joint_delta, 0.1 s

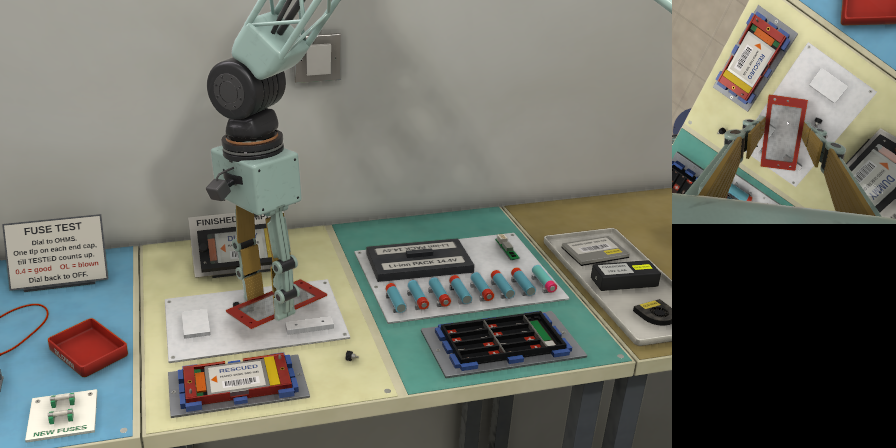R joints 84 53 92 4 40 111, 133 -822 58, 4 8 -100, -32 -94 -9, 73. Torso joints 230. Base. Camera 994 -158 768, -75 -47 -48, -53 85 -1

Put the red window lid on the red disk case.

R458493517487475643498 B500500500
